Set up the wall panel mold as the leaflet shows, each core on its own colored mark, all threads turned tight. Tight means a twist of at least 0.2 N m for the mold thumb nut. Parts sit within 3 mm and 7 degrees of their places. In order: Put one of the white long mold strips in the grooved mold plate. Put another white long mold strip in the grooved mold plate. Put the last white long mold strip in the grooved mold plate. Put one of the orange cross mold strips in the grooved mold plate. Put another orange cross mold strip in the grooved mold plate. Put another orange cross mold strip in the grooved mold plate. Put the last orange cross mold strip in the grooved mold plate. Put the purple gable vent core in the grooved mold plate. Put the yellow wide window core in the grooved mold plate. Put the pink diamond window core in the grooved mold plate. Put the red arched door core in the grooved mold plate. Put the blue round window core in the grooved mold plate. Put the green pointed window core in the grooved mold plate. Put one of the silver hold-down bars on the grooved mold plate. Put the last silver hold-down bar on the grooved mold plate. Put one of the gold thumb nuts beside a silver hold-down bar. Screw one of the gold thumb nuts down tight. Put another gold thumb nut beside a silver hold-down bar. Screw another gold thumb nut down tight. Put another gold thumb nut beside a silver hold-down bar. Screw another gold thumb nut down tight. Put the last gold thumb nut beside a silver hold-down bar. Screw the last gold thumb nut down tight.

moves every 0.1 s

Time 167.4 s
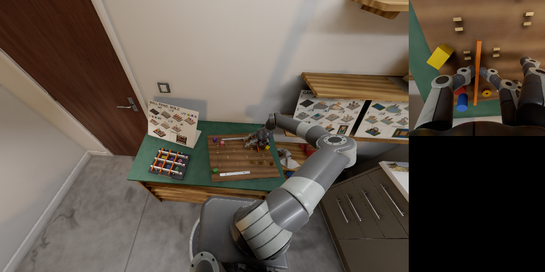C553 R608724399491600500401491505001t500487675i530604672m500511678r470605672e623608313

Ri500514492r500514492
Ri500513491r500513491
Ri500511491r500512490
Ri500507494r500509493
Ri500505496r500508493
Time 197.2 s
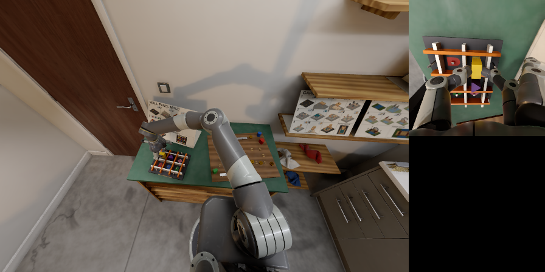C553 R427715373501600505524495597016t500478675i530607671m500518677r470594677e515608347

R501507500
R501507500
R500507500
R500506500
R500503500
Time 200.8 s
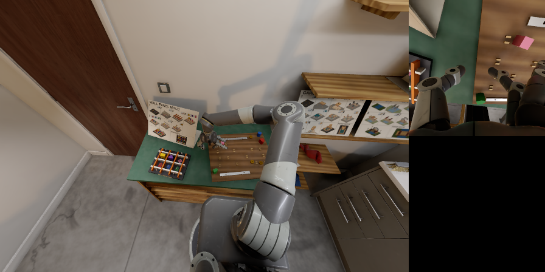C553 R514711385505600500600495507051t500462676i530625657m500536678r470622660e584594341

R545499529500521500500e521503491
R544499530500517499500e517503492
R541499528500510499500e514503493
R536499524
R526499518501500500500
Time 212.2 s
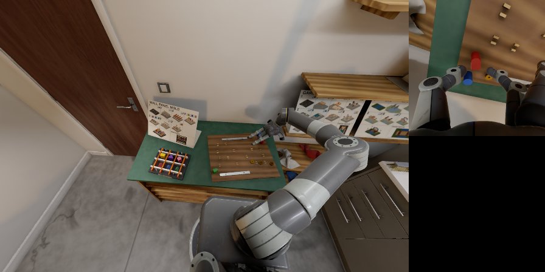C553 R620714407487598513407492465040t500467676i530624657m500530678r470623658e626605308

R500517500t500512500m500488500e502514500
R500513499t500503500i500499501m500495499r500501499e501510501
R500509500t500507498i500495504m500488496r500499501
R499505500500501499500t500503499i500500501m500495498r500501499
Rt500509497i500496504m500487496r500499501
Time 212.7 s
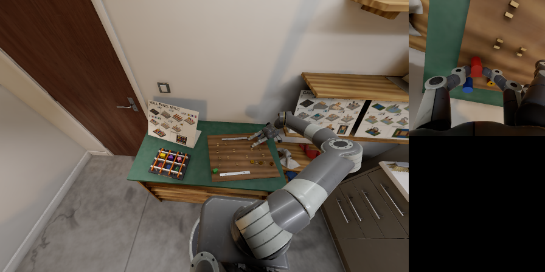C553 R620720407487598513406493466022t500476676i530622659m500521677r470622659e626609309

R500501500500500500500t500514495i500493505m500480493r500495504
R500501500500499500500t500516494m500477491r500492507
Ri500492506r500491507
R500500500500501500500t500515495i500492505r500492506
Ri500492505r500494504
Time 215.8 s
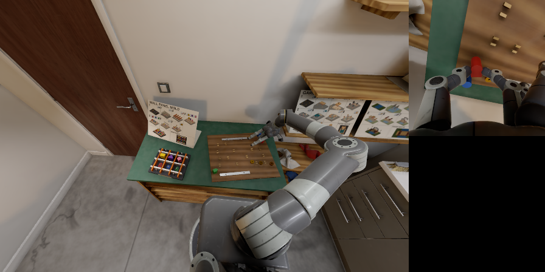C553 R618714406488598514406493465020t500477675i530626655m500520677r470614666e626604307

R467473492e499475492
R455485489500501500500
R449494487500504500500
R449498487500508501500
R449500487500515501500e483473509
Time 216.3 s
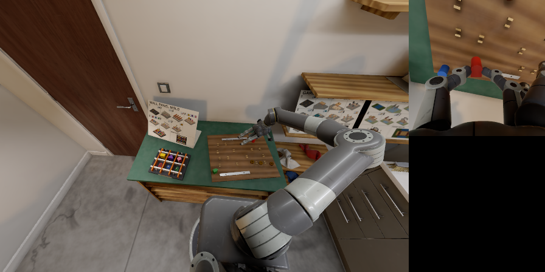C553 R595706400489598515404493472020t500477675i530626655m500520677r470614666e624591306

R450500487499521500500e470461517
R452499487499524501500e459456522
R455499488500525501500e452456523
R458499489500526500500e446460523
R460499490500526500500e443466521
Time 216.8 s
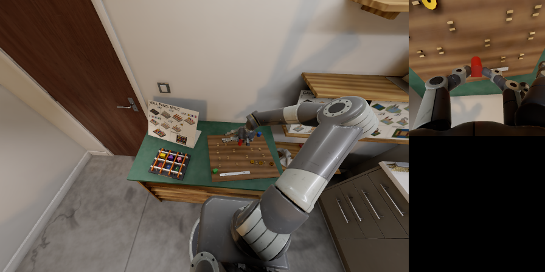C553 R569706394496598519402493517020t500477675i530626655m500520677r470614666e600568318

R461499490500526500500e448475517
R462499490500527500500e453482515
R463500490499528500500e454487514
R461500490499530500500e454490512
R459500490500531500500
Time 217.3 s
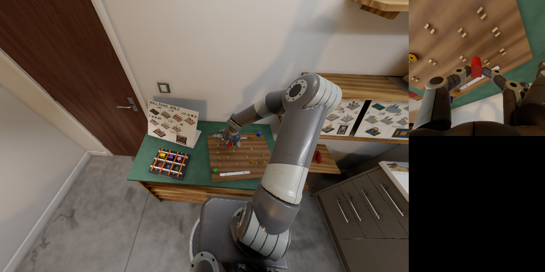C553 R548706388506598517424493565020t500477675i530626655m500520677r470614666e572558326

R459499490500532500500
R460499490500533500500
R460500491500532500500
R460500491500532500500
R461500490500532500500
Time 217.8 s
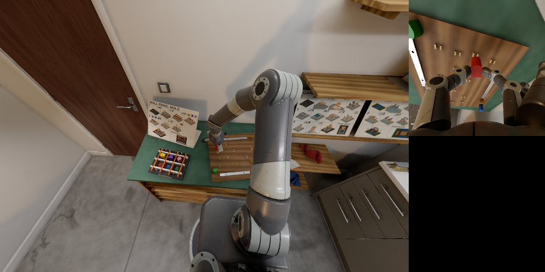C553 R526706383515598511477493597020t500477675i530626655m500520677r470614666e550557330

R462500491500532500500e474507506
R462500491500532500500
R462500491500532500500
R461500491500532500500
R461500490500532501500
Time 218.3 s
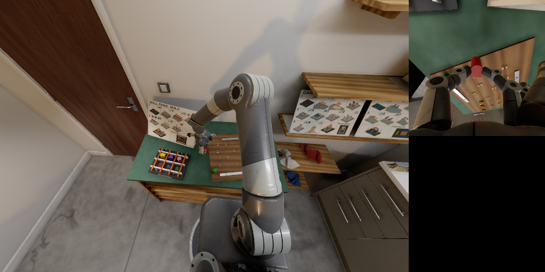C553 R505706378519598500539492592020t500477675i530626655m500520677r470614666e535561333

R461500490500532501500
R460499491500532500500e480510504
R458500490500532500500
R457500489500532501500
R456500489500532501500
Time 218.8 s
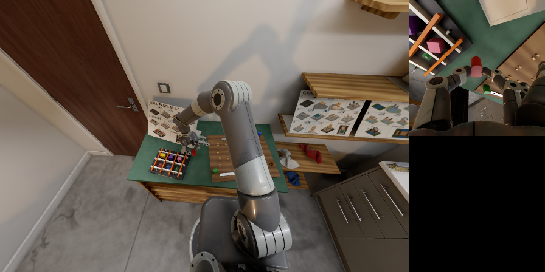C553 R482706372515598489586492551020t500477675i530626655m500520677r470614666e523567334

R454500489500532501500
R452500488500531500500
R450500487500529500500
R449499487500527501500e477510496
R450499487500524501500e478510495
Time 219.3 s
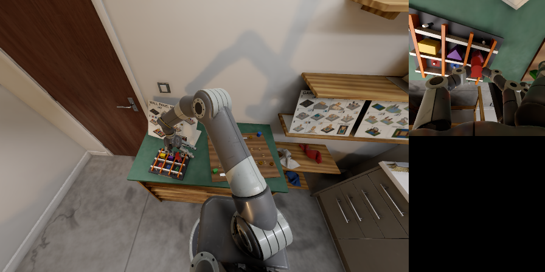C553 R454706365507598482600492495020t500477675i530626655m500520677r470614666e508572332

R450500487500517501500e474513494
R449501487500509501500e472515493
R453505487e473518493
R459509489e475521494
R472511493e482518496
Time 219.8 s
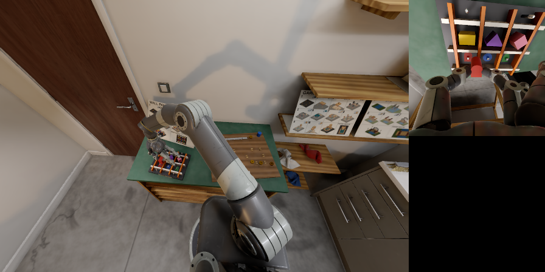C553 R428708358503598481597492478020t500477675i530626655m500520677r470614666e493582328

R486511497e490512499
R496507499e497506501
R499502500e500502501
R500500500501501500500e501499500
hold
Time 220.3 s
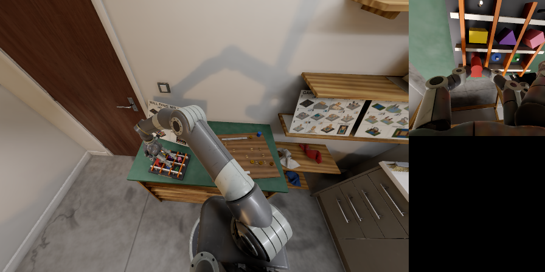C553 R424711357503598482597493477020t500477675i530626655m500520677r470614666e490586328

hold
hold
hold
R501505500
R501510500
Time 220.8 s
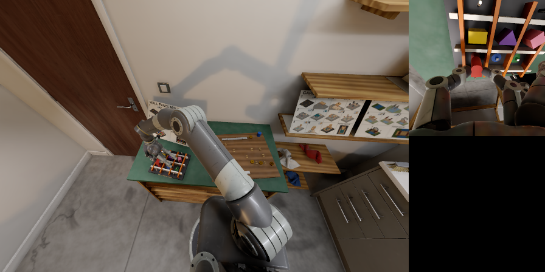C553 R424713357503598482597493477020t500477675i530626655m500520677r470614666e490586328

R501511500
R500508500
R500507500
R500507500
R500507500
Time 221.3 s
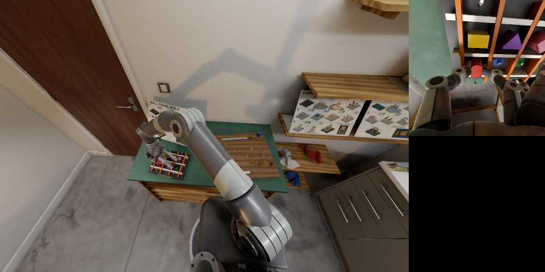C553 R424718357503598482597493477020t500477675i530626655m500520677r470614666e489590329

R500506500
hold
hold
hold
Rt500507498m500488496r500504497
Rt500499500m500499500r500501500
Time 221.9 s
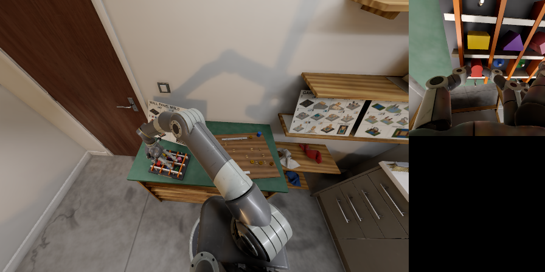C553 R424719357503598482597493477020t500477675i530626655m500521678r470615665e489590329

R500500499t500498500m500501500r500499500
R500499499t500497500m500502500
R500498500t500496500m500503499
R500497500
Rt500497500r500501500
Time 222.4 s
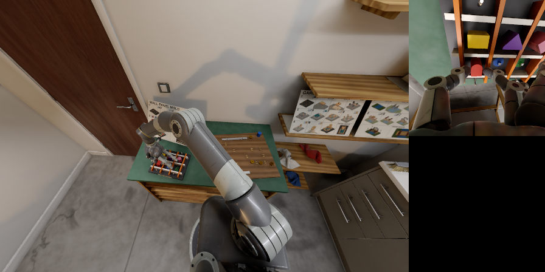C553 R424718357503598482597493477027t500474675i530626655m500525677r470613666e489590329

Rt500497500
hold
hold
R500491500t500487501i500499501m500509501r500504497
R503483501t500481501m500513501r500507494
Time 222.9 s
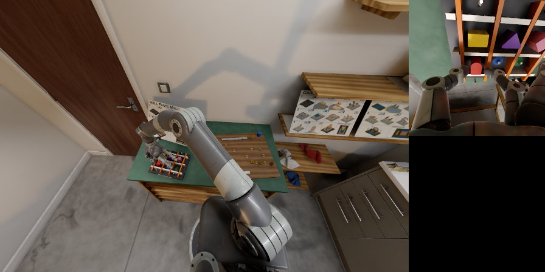C553 R424715357503598482597493477038t500468675i530626656m500529677r470616664e489589328

R520483507t500487501r500508493
R539489513t500495500r500507494
R549494518m500503500e532482512
R552497519
R551499518500496500500r500501499
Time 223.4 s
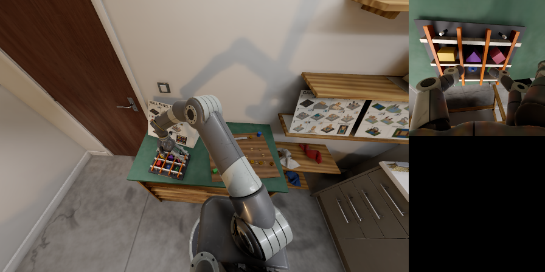C553 R447711365503598482597493478056t500459676i530625656m500538678r470624657e503578332

R552500518501492500500
R552500518501487499500
R552500518502482499500
R551500517503479500500e529489505
R551499517504477501500e531489504
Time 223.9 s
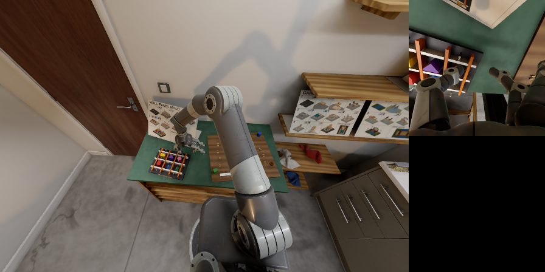C553 R475711375507599488599494510056t500459676i530625656m500538678r470624657e519572336

R552499517504475501500e531489502
R552500517504474501500e532490501
R551500518503474501500e534491501
R551500518503475502500e536493501
R552499518503476502500e539494500
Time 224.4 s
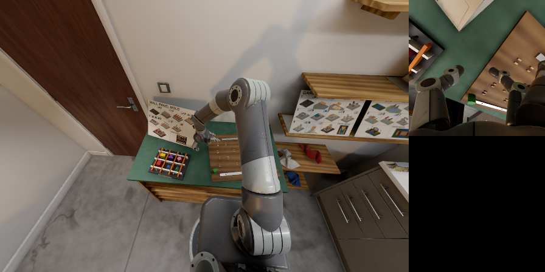C553 R504711385506600499583496556056t500459676i530625656m500538678r470624657e538566337

R552499517503478502500
R552500518502481502500
R552500518501484502500
R552500518501489502500
R552500518500495501500
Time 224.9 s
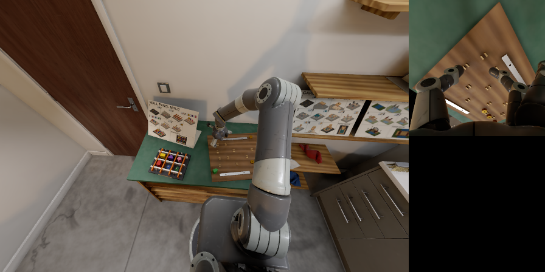C553 R533711395502600503562496578056t500459676i530625656m500538678r470624657e559567336

R552500518500499500500e533509498
R551500519
R552500518
R551499518
R551500518
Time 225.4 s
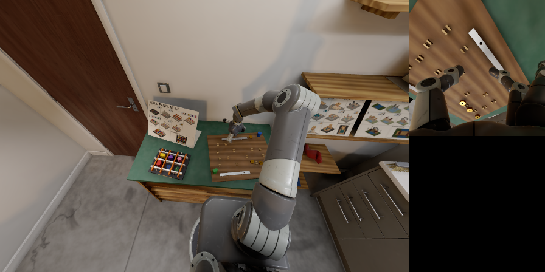C553 R561710406502600503562497579056t500459676i530625656m500538678r470624657e576572335

R551500518
R552500518e525516498
R552500518e524519498
R552500518e521520499
R551500518
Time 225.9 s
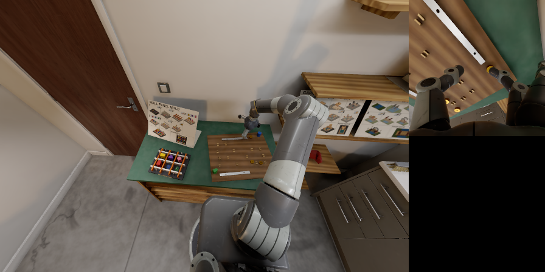C553 R590711416502600503562497579056t500459676i530625656m500538678r470624657e589582334

R551499519
R550500518
R547500517
R541500515
R529500511
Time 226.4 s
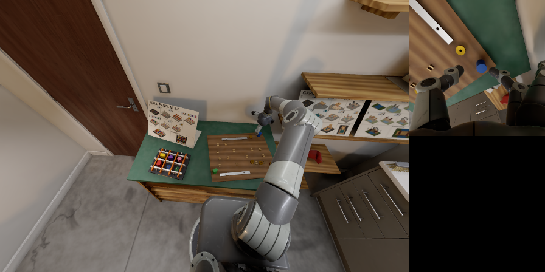C553 R615711425502600503562497578056t500459676i530625656m500538678r470624657e595597336

R517500506
R508499503
hold
R500500500
hold
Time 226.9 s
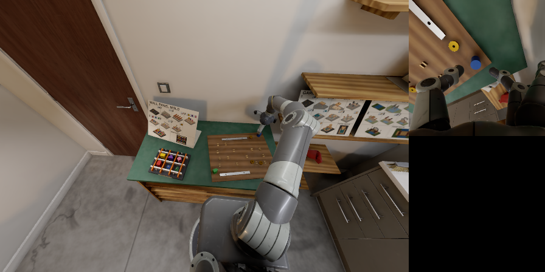C553 R619710426502600503562496578056t500459676i530625656m500538678r470624657e595600336

R500502500t500504500m500496500
R500509499500499500500t500512500m500488500
R500517498501498499500t500512500
R501519498t500512500m500488500
R501517499t500504500m500499500
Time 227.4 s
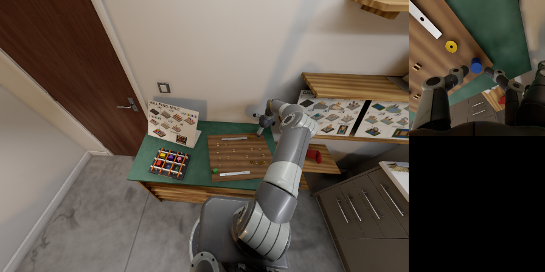C553 R619717425503600504561495579031t500471676i530625656m500525678r470624657e596603337

R500513500t500504499i500498502m500493498r500498502
R499509500t500503500i500500501m500497500r500501500
Rt500505500m500496500
R500501500t500502500m500498500
Rt500507498i500496503m500488496r500495504
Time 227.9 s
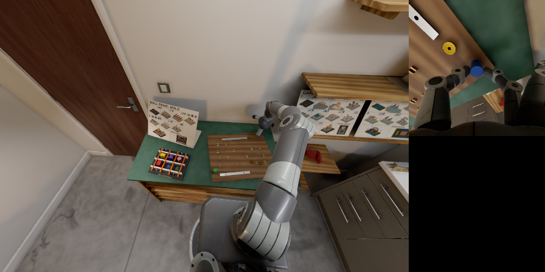C553 R619721425503600504561495579027t500474676i530624658m500524678r470625657e596605338

Rt500512495i500493506m500480492r500493506
Rt500513495i500491507m500478491r500493506
Rt500515495i500493506m500477491r500492506
Ri500495504r500492506
Ri500497502r500492506
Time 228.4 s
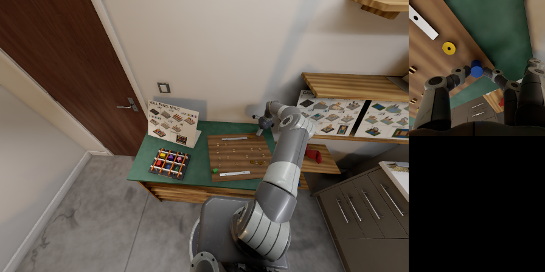C553 R619721425503600504561495579024t500475675i530611668m500522677r470613666e596606338

Rr500492505
Ri500498501r500492505
Ri500504497r500506495
Ri500504498r500509494
Ri500504498
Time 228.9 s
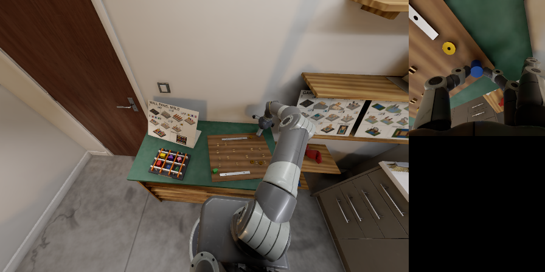C553 R619721425503600504561495579024t500475675i530608670m500522677r470614665e596606337

Ri500504498r500509493
Ri500504497r500508493
Rr500508493
Ri500507495r500506495
hold
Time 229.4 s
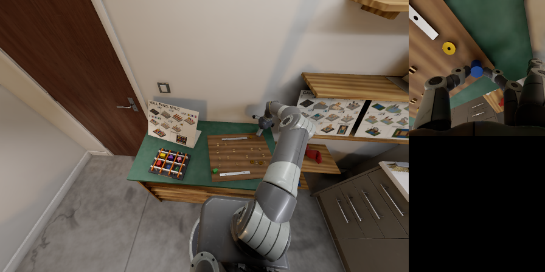C553 R619721425503600504561495579024t500475675i530614666m500522677r470625657e596606337

hold
hold
R500493500
R499484499e504490497
R493473496
R485467491
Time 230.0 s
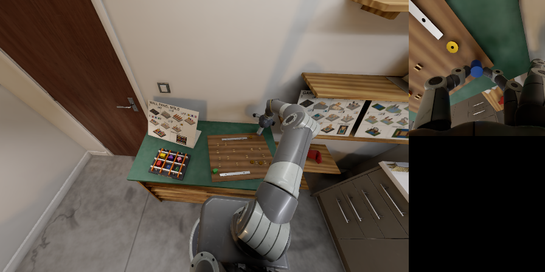C553 R617715424503600504561495579024t500475675i530616664m500522677r470626656e597600336

R472473483
R459484477499499501500
R453493474499496501500
R453498473499492500500
R453500473499485500500e493476491
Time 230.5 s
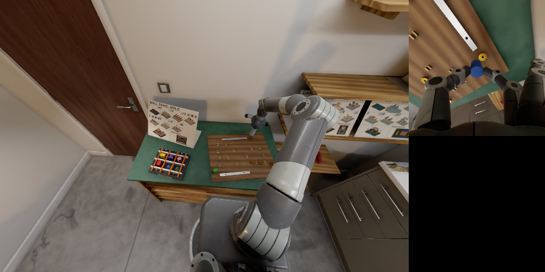C553 R596706412503600504555495583024t500475675i530616664m500522677r470626656e592578330

R453500474499478501500
R453500473499473501500
R453500473499470500500
R452500474499468500500
R453500474499468501500
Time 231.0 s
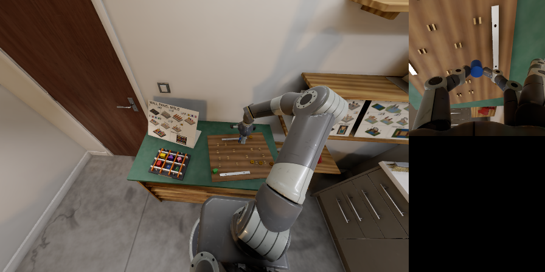C553 R570706398501600505506495600024t500475675i530616664m500522677r470626656e588568326

R453500475500468501500e494492497
R453500475500467500500e493494499
R452500475499468500500
R452500476499471500500
R452500477499474500500
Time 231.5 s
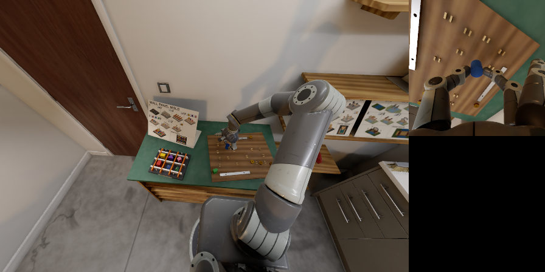C553 R543706384498600504447495585024t500475675i530616664m500522677r470626656e582563326

R451499477499478501500
R450500477500485501500
R450500479500492500500e474497508
R450500480
R450500481
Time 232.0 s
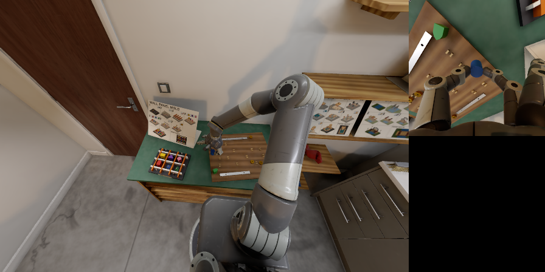C553 R516706372497600504428496569024t500475675i530616664m500522677r470626656e568561330

R449500482
R448499484
R448499485e468505508
R448500486
R448500488
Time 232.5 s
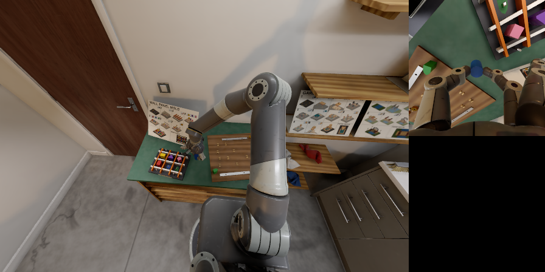C553 R487706363497600503428496569024t500475675i530616664m500522677r470626656e548563334

R447500488500499501500
R446499488
R447499488e466512503
R447500489e466514503
R448501490e465514501
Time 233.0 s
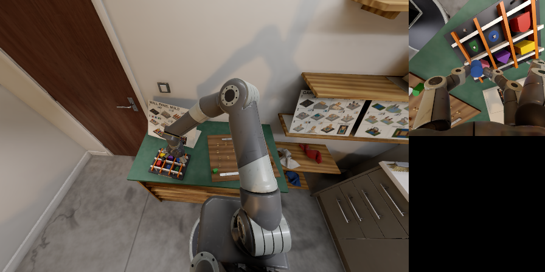C553 R457706357497600503428496569024t500475675i530616664m500522677r470626656e528568337

R452504491e465516501
R460509492e469517501
R475511495e479515501
R489511498
R497507500
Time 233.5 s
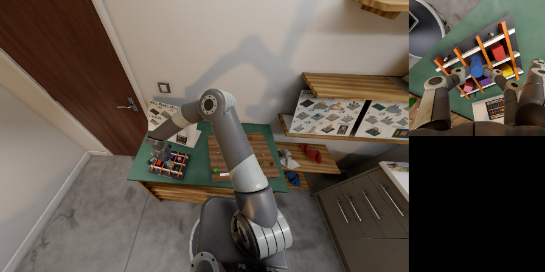C553 R439711353497600503428496569024t500475675i530616664m500522677r470626656e515576337

hold
hold
hold
R501504500
R501510500500501500500
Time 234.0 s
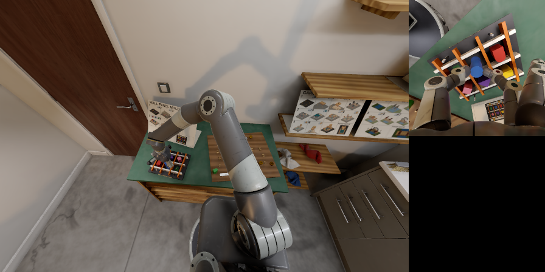C553 R439713353496600503428495569024t500475675i530616664m500522677r470626656e514577337

R501511499
R501508500
R501506500
R500504500
R500502500
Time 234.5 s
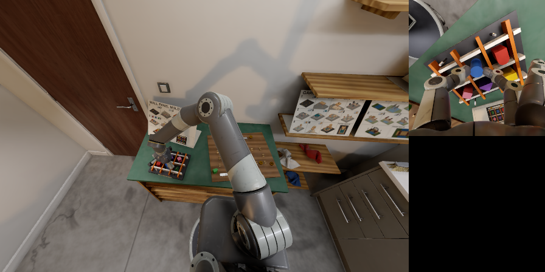C553 R439717353497600503428495569024t500475675i530616664m500522677r470626656e513580338

hold
hold
R500502499
R500504500
R500504500
R500503500
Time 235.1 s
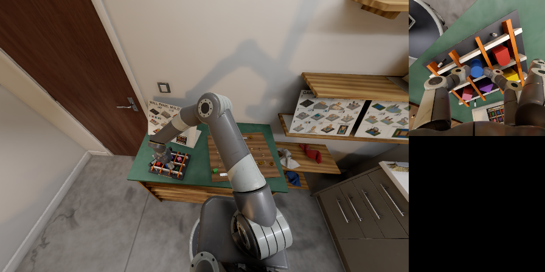C553 R439718353497600503428495569023t500475675i530616664m500522677r470626656e512581338

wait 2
R501501500
hold
Rt500511497i500502498m500483494
Rt500504499i500501499m500494498
R501500500t500499500i500500501m500501500
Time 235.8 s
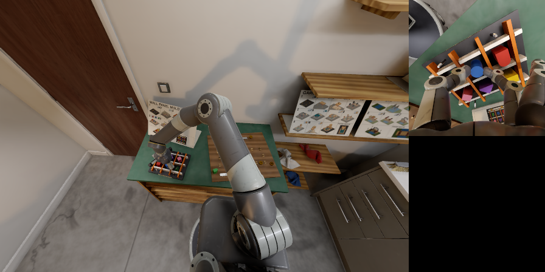C553 R439718353497600503428495569025t500475675i530617663m500524678r470626656e512581338

Rt500497500i500499501m500501500
R501499500t500496500m500502500
R501497500t500496500
R500497500t500496500
R500498499t500496500
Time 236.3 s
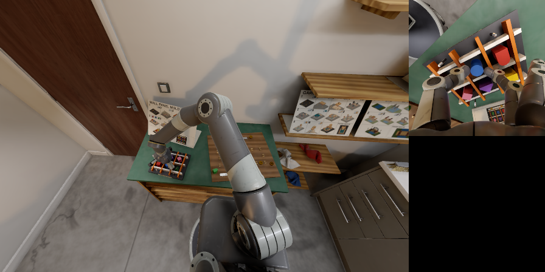C553 R439717353497600503428495569030t500473675i530616664m500526678r470626656e512580338

Rt500496501
hold
Rt500498501i500503498m500501500
R500498500t500495501i500504497m500505500
R501491500t500491500i500505495m500508500r500499501
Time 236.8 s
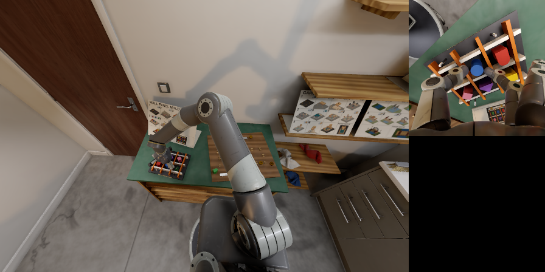C553 R439717353497600503428495569037t500468676i530619662m500529678r470626656e513580338

R506483500t500493500i500505495
R523484497t500496500i500505495
R541490495500502500500e529479498
R550495495500504500500e532479498
R553498495500506500500i500501499e531479496
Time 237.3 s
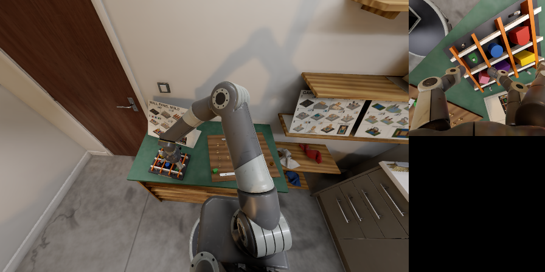C553 R457711351496600504431494572048t500463676i530624657m500534678r470625657e524570336

R552499494499509500500
R552500493499510500500
R552500494500511499500
R552500494500511499500
R551500494500511500500e525485490
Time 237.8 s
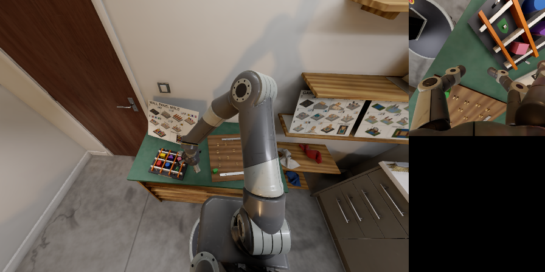C553 R487711348497600505447494585048t500463676i530624657m500534678r470625657e538559331

R553500494500510500500
R553500494500509499500
R551499493499508499500
R547500494499506500500
R543500496500503500500
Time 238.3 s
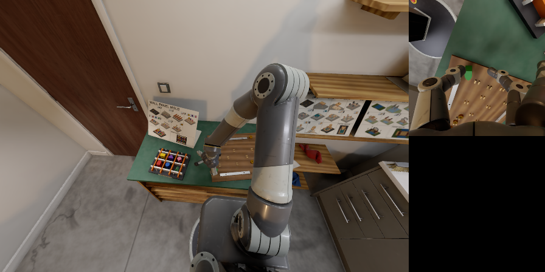C553 R514711344497600505460494591048t500463676i530624657m500534678r470625657e550551324

R532500496
R520500497e512498496
R510500499
hold
hold
